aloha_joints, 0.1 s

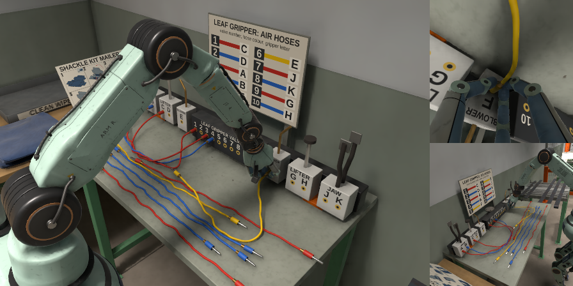R joints 7 37 100 22 10 -122, 609 -64 53, 45 0 -89, -6 100 -3, 5, tips 0 -17 145, 7 4 145, -2 6 144. Torso joints 290. Base. Camera -138 -591 752, 59 60 -54, 71 -70 0
[0.123, 0.645, 1.742, 0.386, 0.182, -2.125, 0.04, 0.000, -0.017, 0.145, 0.007, 0.004, 0.145, -0.002, 0.006, 0.144, 0.290, 0.000, 0.000, 0.000]

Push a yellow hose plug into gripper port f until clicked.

[0.123, 0.640, 1.754, 0.435, 0.164, -2.182, 0.22, 0.000, 0.011, 0.127, -0.026, -0.015, 0.113, 0.026, -0.015, 0.113, 0.291, 0.000, 0.000, 0.000]
